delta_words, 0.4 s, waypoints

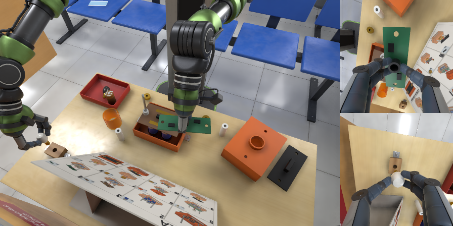R -419 576 309, 2 100 6, 18 -6 98, 18, tips 0 -17 144, 12 18 146, -12 18 146. L 31 497 316, 1 100 6, -17 6 -98, 13, tips 0 14 143, 12 -17 146, -12 -15 145. Base. Camera 693, -1 82 57, 100 2 0

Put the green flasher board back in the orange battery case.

R right 0 close 15t500521491i500481493m500479491 L left 66 up 17 away 82 tipaway 1 cw 13 close 13t500478489i500523490m500519491 B500500500
